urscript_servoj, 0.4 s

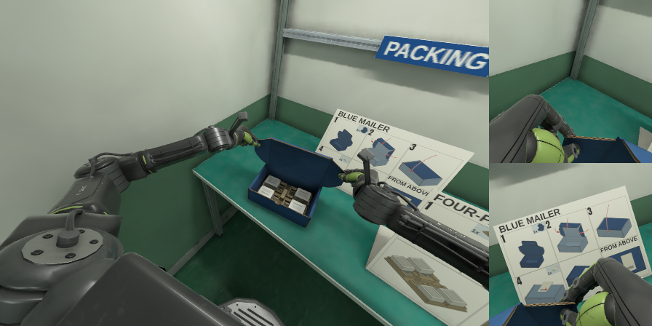R joints 68 37 -84 110 13 -75 145, 583 -85 189, 55 53 -65, 69 -72 0, 0, tips 14 36 122, 22 46 124, 7 51 125, -9 40 59, -21 40 54. L joints 48 55 -54 103 30 -46 108, 608 235 188, 45 -61 -66, -81 -59 -1, 0, tips 13 -40 123, 17 -51 125, 6 -44 68, -10 -40 60, -21 -40 54. Torso joints 456. Base. Camera 97 37 627, 63 32 -71, 45 -89 0
servoj([1.1847, 0.6410, -1.4637, 1.9213, 0.2235, -1.3162, 2.5298]) # right
rq_move(255) # right
set_thumb([0.014, 0.036, 0.122]) # right
set_index([0.022, 0.046, 0.124]) # right
set_middle([0.007, 0.051, 0.125]) # right
set_ring([-0.009, 0.040, 0.059]) # right
set_little([-0.021, 0.040, 0.054]) # right
servoj([0.8294, 0.9676, -0.9435, 1.8051, 0.5222, -0.8028, 1.8791]) # left
rq_move(255) # left
set_thumb([0.013, -0.040, 0.123]) # left
set_index([0.017, -0.051, 0.125]) # left
set_middle([0.006, -0.044, 0.068]) # left
set_ring([-0.010, -0.040, 0.060]) # left
set_little([-0.021, -0.040, 0.054]) # left
set_torso([0.456])
set_base([0.000, 0.000, 0.0000])

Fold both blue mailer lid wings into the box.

servoj([1.1686, 0.4515, -1.4741, 1.9124, 0.1706, -1.6829, 2.6869]) # right
set_thumb([0.019, 0.061, 0.111]) # right
set_index([0.019, 0.034, 0.117]) # right
set_middle([0.004, 0.035, 0.115]) # right
set_ring([-0.010, 0.041, 0.057]) # right
set_little([-0.021, 0.041, 0.052]) # right
servoj([0.7536, 0.8690, -0.9076, 1.9822, 0.2269, -1.1769, 2.1758]) # left
set_thumb([0.019, -0.068, 0.110]) # left
set_index([0.024, -0.017, 0.105]) # left
set_middle([0.006, -0.044, 0.064]) # left
set_ring([-0.010, -0.041, 0.057]) # left
set_little([-0.021, -0.041, 0.051]) # left
set_base([0.000, 0.000, -0.0004])
